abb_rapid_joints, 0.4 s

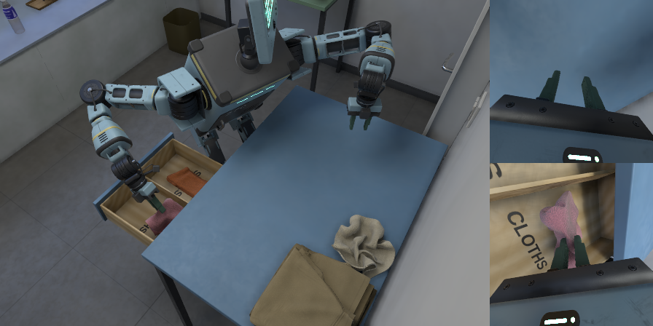R joints 122 139 -115 133 -84 40 -128, 247 -487 755, 55 23 -80, 75 29 59, 12. L joints 147 56 -101 114 105 -91 18, 468 267 931, 1 -1 -100, 63 78 0, 41. Torso joints 306. Base. Camera 1080 -635 1962, -53 34 -77, 56 83 -3
T_ROB_R: MoveAbsJ [122.5,138.9,-115.1,133.3,-84.5,39.5,-127.8], vmax, fine, tool0;
T_ROB_R: g_MoveTo 12.4;
T_ROB_L: MoveAbsJ [147.2,56.0,-101.5,114.4,105.0,-91.5,18.3], vmax, fine, tool0;
T_ROB_L: g_MoveTo 41.2;
Set_torso [306.2];
Set_base [0.0,0.0,0.0];

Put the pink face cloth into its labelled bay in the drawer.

T_ROB_R: MoveAbsJ [118.5,139.2,-120.6,129.3,-76.2,31.7,-141.2], vmax, fine, tool0;
T_ROB_R: g_MoveTo 7.5;
T_ROB_L: MoveAbsJ [147.2,56.0,-101.5,114.4,104.9,-91.5,18.3], vmax, fine, tool0;
Set_base [-0.1,0.0,0.0];
